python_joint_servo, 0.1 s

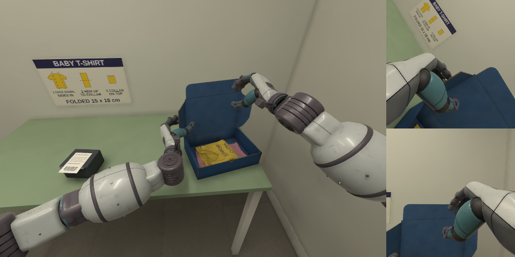R joints 65 52 -28 121 17 -47 75, 814 -225 1117, 67 44 -60, 73 -26 63, 49, tips 22 24 153, 30 93 154, 6 93 155. L joints 81 31 -74 105 149 65 -4, 855 -25 981, 76 -65 0, -65 -76 -1, 49, tips 22 -23 153, 30 -93 155, 6 -93 154. Torso joints 412. Base. Head -5 35. Camera 232 -8 1381, 82 -7 -57, -9 -100 0
right.servo_j([1.140, 0.914, -0.493, 2.110, 0.297, -0.814, 1.315])
right.gripper.move(0.049)
right.move_thumb(0.022, 0.024, 0.153)
right.move_index(0.030, 0.093, 0.154)
right.move_middle(0.006, 0.093, 0.155)
left.servo_j([1.413, 0.542, -1.286, 1.833, 2.596, 1.137, -0.063])
left.gripper.move(0.049)
left.move_thumb(0.022, -0.023, 0.153)
left.move_index(0.030, -0.093, 0.155)
left.move_middle(0.006, -0.093, 0.154)
torso.move(0.412)
base.move(0.000, 0.000, 0.000)
head.move(-0.088, 0.609)

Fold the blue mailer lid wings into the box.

right.servo_j([1.252, 0.939, -0.570, 2.089, 0.377, -0.838, 1.185])
right.gripper.move(0.048)
right.move_thumb(0.022, 0.023, 0.153)
left.servo_j([1.413, 0.542, -1.286, 1.833, 2.597, 1.136, -0.063])
left.move_middle(0.006, -0.092, 0.154)
